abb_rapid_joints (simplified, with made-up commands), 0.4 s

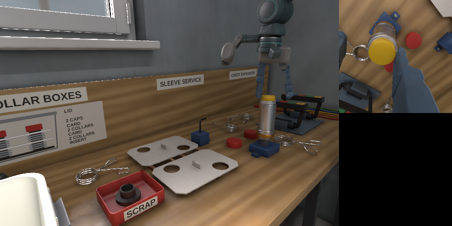R joints 20 27 122 5 27 60, 473 -150 980, 8 1 -100, 99 10 8, 69. Torso joints 262. Camera 360 553 1099, 55 -80 -25, -83 -56 -4
MoveAbsJ [19.8,27.3,121.8,4.7,26.9,60.3], v10, fine, tool0;
g_MoveTo 68.9;
Set_torso [261.9];

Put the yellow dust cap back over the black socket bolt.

MoveAbsJ [19.7,21.1,119.9,3.7,35.0,61.6], v150, fine, tool0;
g_MoveTo 90.0;
